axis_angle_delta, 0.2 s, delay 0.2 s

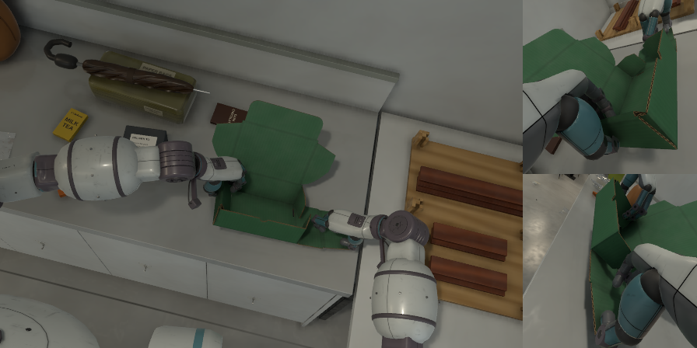R 475 -518 57, 5 10 -99, 43 90 11, 29, tips 24 24 134, 24 92 135, 9 54 93. L 555 -205 123, -1 -1 -100, -53 85 0, 32, tips 18 -32 153, 30 -82 154, 6 -86 155. Base. Camera 31 -229 1342, 43 -5 -90, 7 -99 9

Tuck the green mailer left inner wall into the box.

right position: -0.1 0.0 -0.1; gripper: 2.9; thumb: 0.0 0.0 -0.1; index: 0.0 0.0 0.0; middle: 0.0 0.0 -0.1
left position: -0.7 -1.5 0.4; rotation: 0.04 -0.02 1.00 18.2; gripper: 1.9; thumb: 0.6 -1.2 -0.2; index: 0.0 0.4 -0.1; middle: 0.0 0.4 -0.1
base: 0.0 0.0 0.0
